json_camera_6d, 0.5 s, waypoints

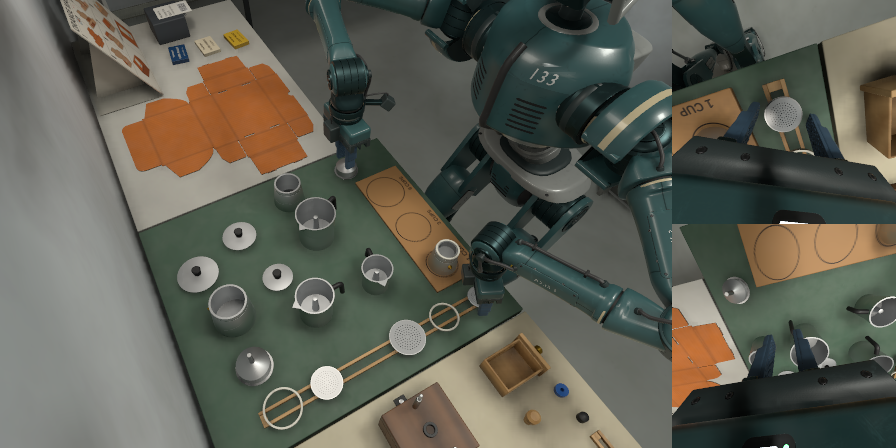R 21 -144 970, 0 57 82, 49 71 -50, 26. L 310 152 958, 15 57 81, -2 82 -57, 66. Base. Camera 1674, 0 -58 -82
{"right": {"position": [0.021, -0.144, 0.970], "rotation": [0.869, -0.405, 0.283, 0.495, 0.713, -0.497], "gripper": 0.026}, "left": {"position": [0.310, 0.152, 0.958], "rotation": [0.989, -0.066, -0.134, -0.022, 0.820, -0.572], "gripper": 0.066}, "base": [0.000, 0.000, 0.000]}

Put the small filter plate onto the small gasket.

{"right": {"position": [0.021, -0.144, 0.970], "rotation": [0.870, -0.403, 0.284, 0.493, 0.714, -0.497], "gripper": 0.026}, "left": {"position": [0.310, 0.153, 0.958], "rotation": [0.989, -0.066, -0.132, -0.022, 0.820, -0.572], "gripper": 0.049}, "base": [0.000, 0.000, 0.000]}
